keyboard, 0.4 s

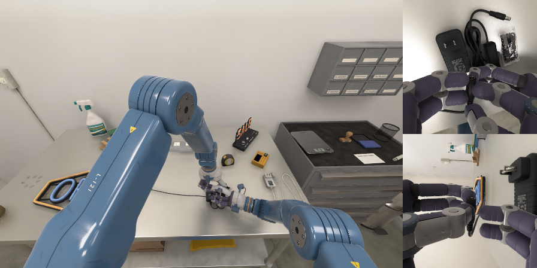R 35 631 409, -92 4 38, 7 99 8, 22, tips 0 -20 130, 12 18 131, -12 18 131. L 46 637 421, 13 99 -3, 94 -14 -30, 3, tips 0 11 129, 12 -9 130, -12 -9 130. Camera 1597, -1 61 79, 100 1 0

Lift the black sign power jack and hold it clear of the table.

R> x9 thumb 0 5 0 index 0 -5 0 middle 0 -5 0 L> s1 x3
